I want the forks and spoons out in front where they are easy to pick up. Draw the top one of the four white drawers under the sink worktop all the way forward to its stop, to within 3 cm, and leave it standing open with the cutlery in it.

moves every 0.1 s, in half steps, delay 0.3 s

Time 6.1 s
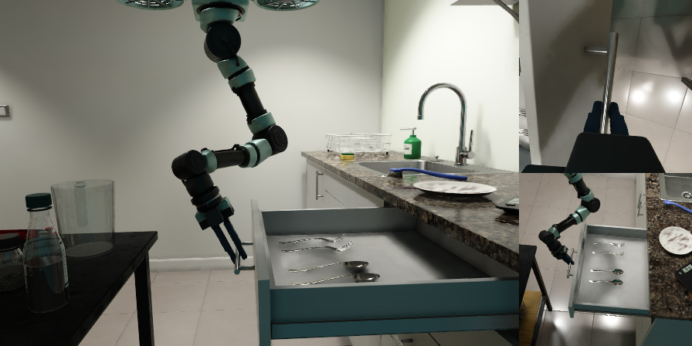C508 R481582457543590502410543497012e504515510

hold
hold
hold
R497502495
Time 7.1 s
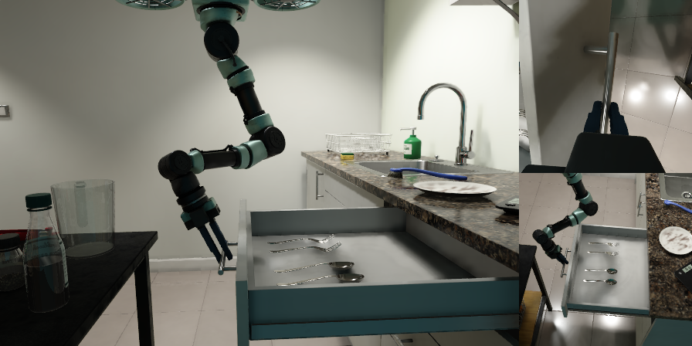C508 R475582457543590502410543497012e502516507

R490502494e502498489
R490502494
R486502493
R482502494
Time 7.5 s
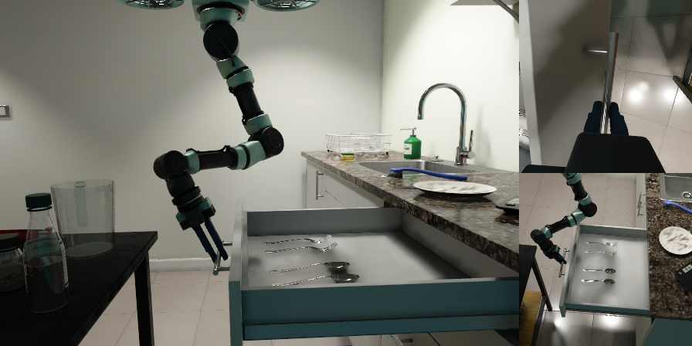C508 R473582457543590502410543497012e502516505

R500500498500500500500
R499500496498500502500
hold
hold
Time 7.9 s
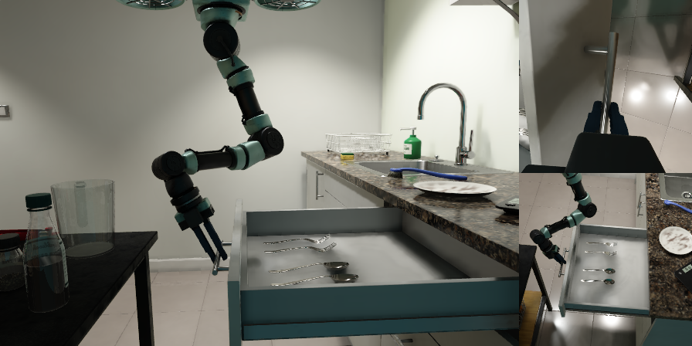C508 R473582457544590502410544497012e501516505

hold
hold
R500500500500500500500
hold
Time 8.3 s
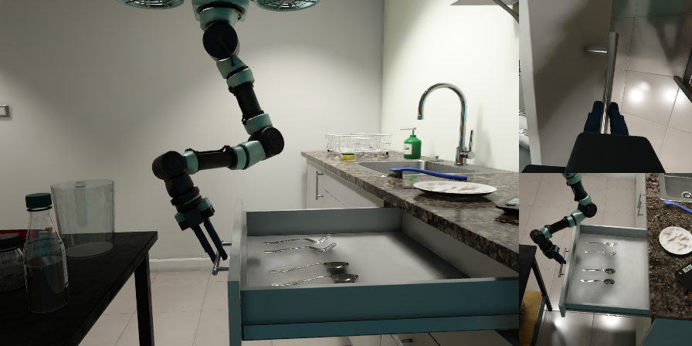C508 R473582457543590502410543497012e501516505

hold
hold
R500500500500500500516
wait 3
R500500500
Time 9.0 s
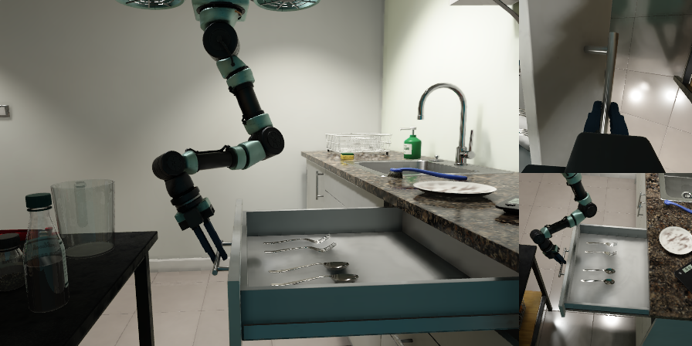C508 R473582457543590502410543497028e502516505

R493488497497502503500
R486474493494502501500
R480456492488506501500
R474442492482508500500
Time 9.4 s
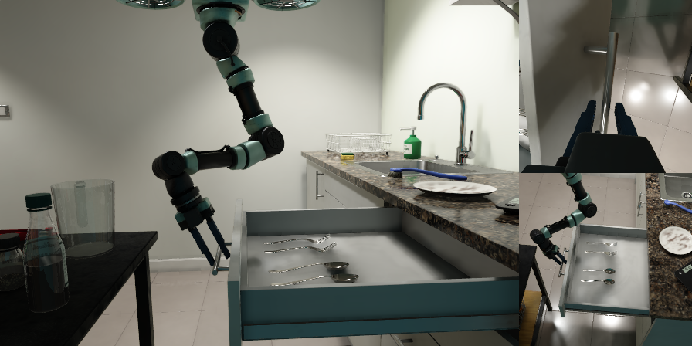C508 R472580457542591500409542497028e502516505

R480458494485506499500e516492480
Re522484462
Re528478453
Re527474449
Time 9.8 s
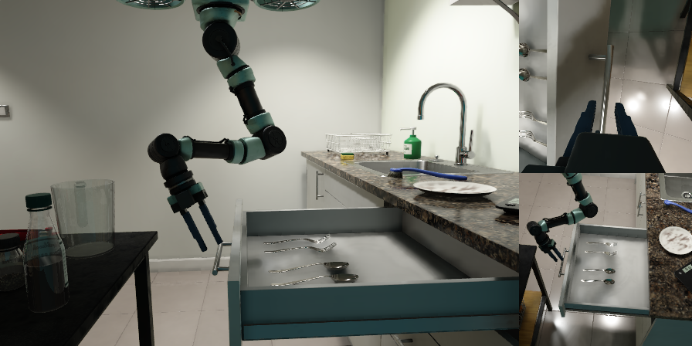C508 R467571455542590489409542497028e504515503

R500500500500500500500e525472445
Re522470444
Re520466442
Re515462441
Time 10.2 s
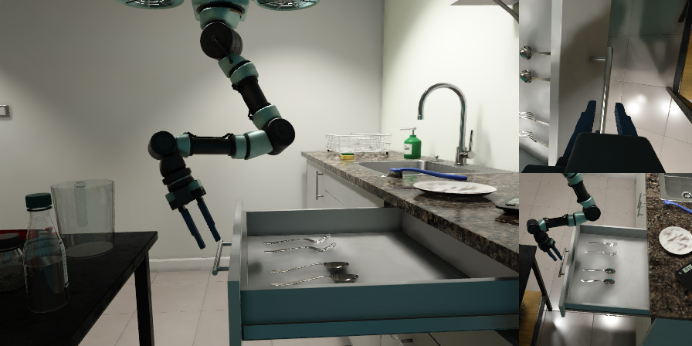C508 R467571455542590489409542497028e510509491

Re511460440
Re507458439
Re502456438
Re498452437
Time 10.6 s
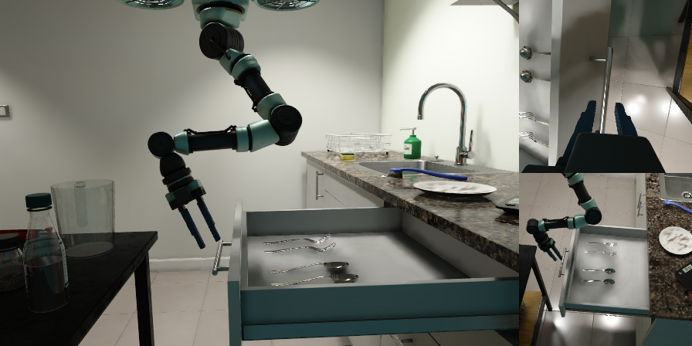C508 R467571455542590489409542497028e513501478

Re492450438
Re486448440
Re481446441
Re475446444
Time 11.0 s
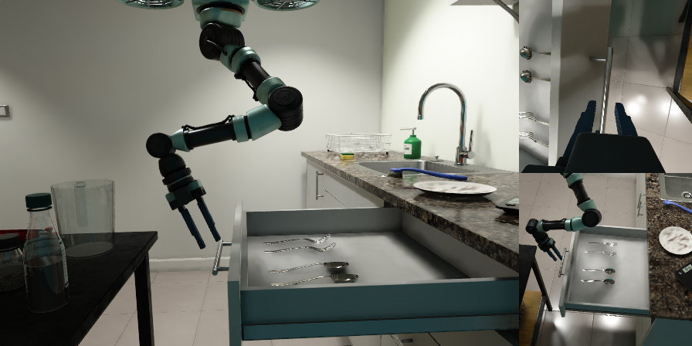C508 R467571455542590489409542497028e512491464

R496490499498502500532e470448449
R480460494485508499500e471462461
R469434491473512500540e472478474
R471436490473512500533e471488480
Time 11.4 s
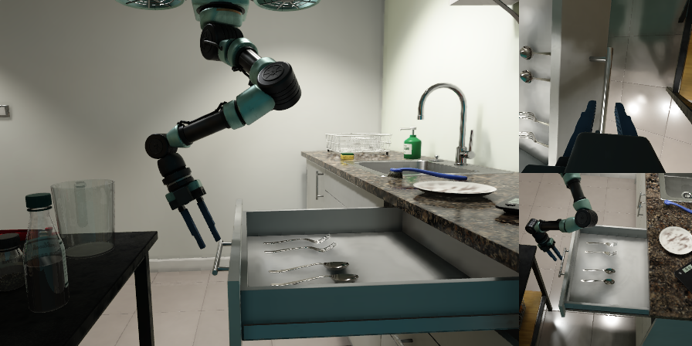C508 R467569455542590486409542497040e507479452

R480454492479510499500
R489476496
hold
R500500500498500500500
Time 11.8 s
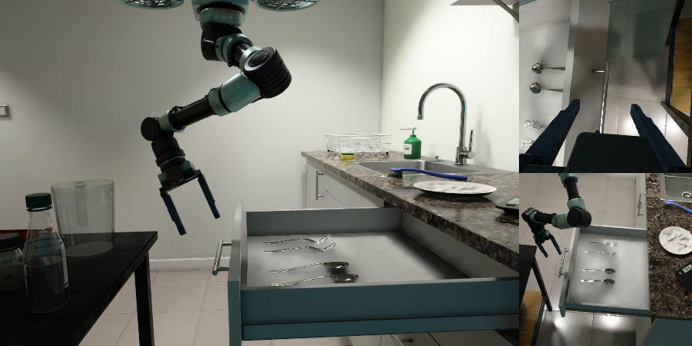C508 R461557453541586469409542497080e501476447

hold
hold
hold
hold
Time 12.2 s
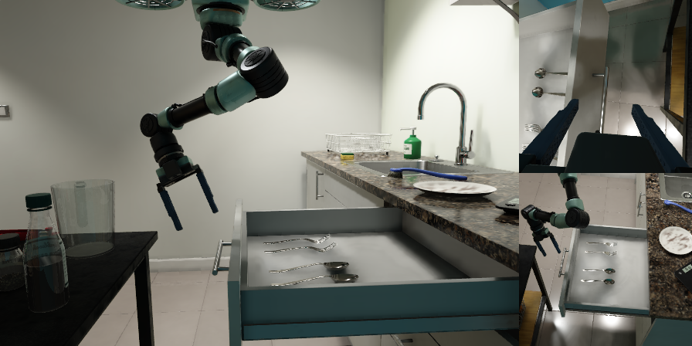C508 R461556453540585467409542497080e500476447

hold
hold
hold
hold
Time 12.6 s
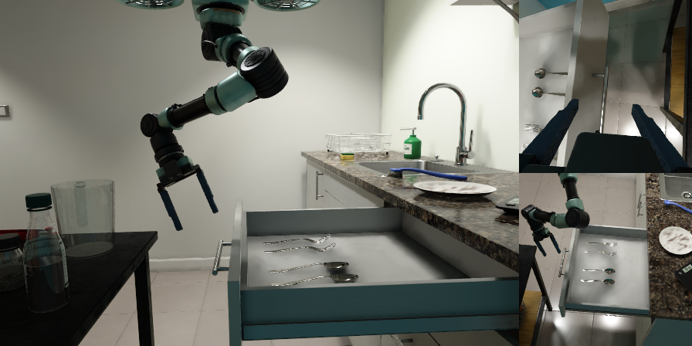C508 R461556453540585467409542497080e500476447

hold
hold
hold
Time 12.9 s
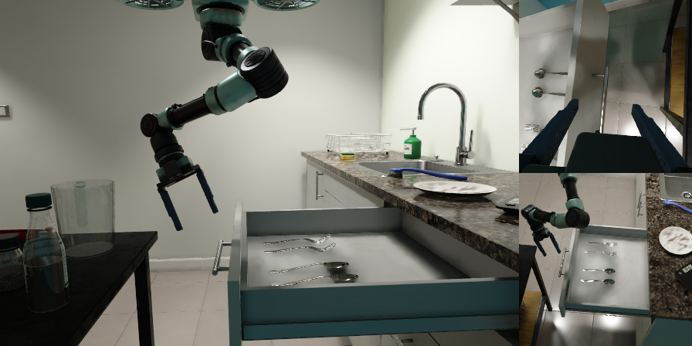C508 R461556453540585467409542497080e500476447

hold
hold
hold
hold
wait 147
done
